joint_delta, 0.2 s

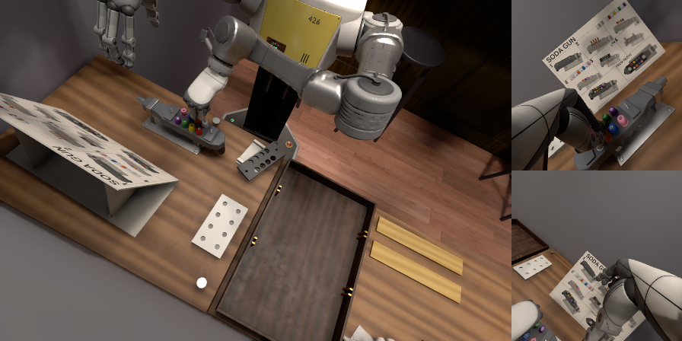R joints 89 80 -42 109 -91 98 -130, 514 -258 374, 0 0 -100, 100 0 0, 104, tips 9 -10 133, 25 112 135, 7 113 135, -11 113 131. L joints 103 21 -85 126 59 -86 114, 460 -166 134, 0 0 -100, -96 27 0, 0, tips 17 -41 134, 19 -53 135, 7 -47 74, -11 -45 66. Torso joints 654. Base. Camera 882 40 766, -46 1 -89, -34 92 19

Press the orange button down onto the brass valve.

L487495487500480501506500t501495499i500501500m500500501r500500501 B500500500
